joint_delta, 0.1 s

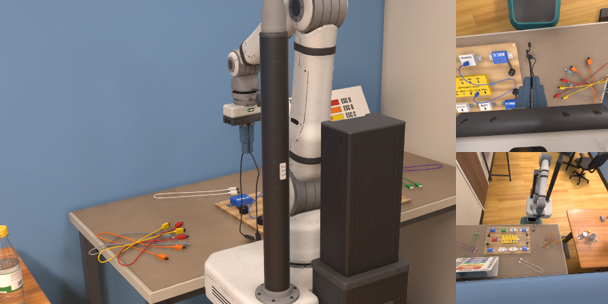R joints 3 -14 135 -1 59 -6, 337 -15 1101, 0 -1 -100, -7 100 -1, 3. Torso joints 514. Base. Camera -1044 737 1576, 85 -43 -29, -46 -89 -3

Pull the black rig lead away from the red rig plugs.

R446528543501428554502
